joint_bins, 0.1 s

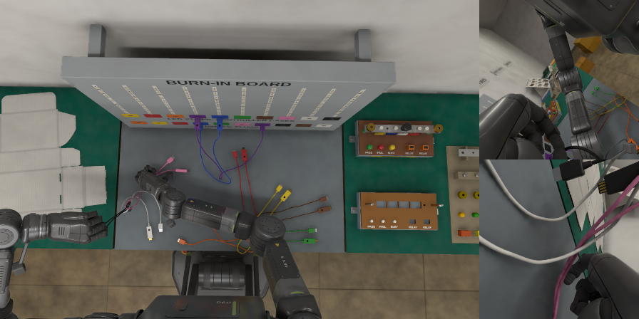R joints 39 -7 -81 69 5 -42 -9, 420 225 10, 61 -4 -79, 6 100 0, 50, tips 13 3 115, 15 94 116, 7 43 74, -10 41 66, -22 39 60. L joints -24 67 40 124 134 -84 -78, 250 288 321, 20 -41 -89, 22 91 -37, 0, tips 17 -41 108, 19 -51 109, 7 -45 63, -10 -43 56, -22 -42 51. Torso joints 382. Base. Camera 308 -67 1275, 13 -1 -99, 1 -100 1

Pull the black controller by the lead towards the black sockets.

129 136 130 144 131 119 126 116 128 130 128 127 124 128 128 128 128 128 128 128 128 128 128 128 128 128 128 128 128 128 0 128 128 128 128 128 128 128 128 128 128 128 128 128 128 128 128 128 128 128
